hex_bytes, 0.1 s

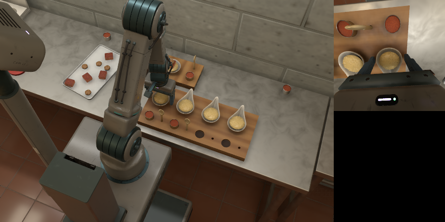R -41 1226 832, 1 100 1, -93 0 37, 85. Base. Camera 1279, -1 85 53, 100 1 0

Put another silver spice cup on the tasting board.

7F881B73B8008008003A8800800800
